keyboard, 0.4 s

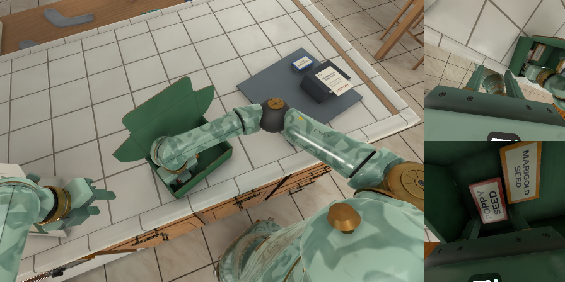R -133 711 205, 0 100 0, 79 0 61, 59. L -304 547 90, 20 97 17, 74 -26 62, 45. Base. Camera 1648, -5 91 42, 100 5 0

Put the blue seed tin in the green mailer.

R> r28
